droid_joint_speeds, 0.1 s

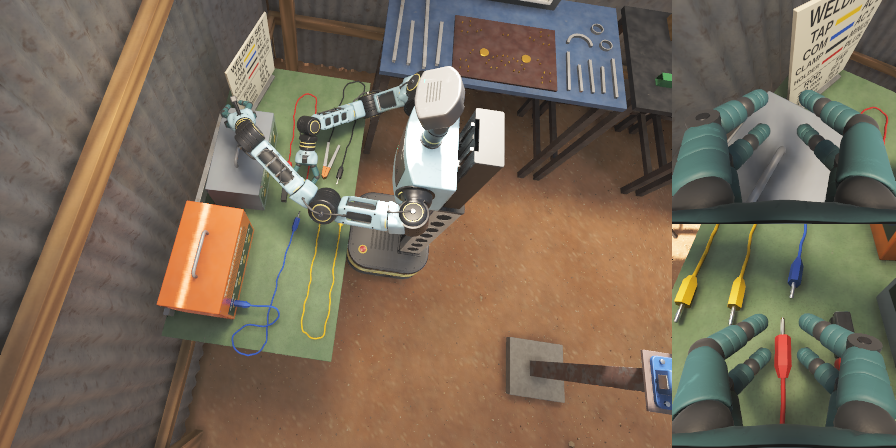R joints 32 17 -39 99 72 -75 44, 442 68 865, -5 79 -61, 100 6 0, 26, tips 19 -21 131, 19 21 131, -19 21 131, -19 -21 131. L joints 77 1 -37 52 66 -65 65, 690 -67 1090, 45 -72 -53, -85 -53 1, 26, tips 19 21 131, 19 -22 131, -19 -22 131, -19 21 131. Torso joints 638. Base. Camera 306 642 2204, 0 -31 -95, -99 -14 5

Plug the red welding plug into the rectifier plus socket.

[-0.12, 0.00, -0.04, -0.14, -0.03, 0.13, -0.20, 0.77, 0.000, 0.000, 0.000, 0.000, 0.000, 0.000, 0.000, 0.000, 0.000, 0.000, 0.000, 0.000, 0.00, 0.00, 0.00, 0.00, 0.00, 0.00, 0.00, 0.76, 0.000, 0.000, 0.000, 0.000, 0.000, 0.000, 0.000, 0.000, 0.000, 0.000, 0.000, 0.000, 0.000, 0.000, 0.000, 0.00]
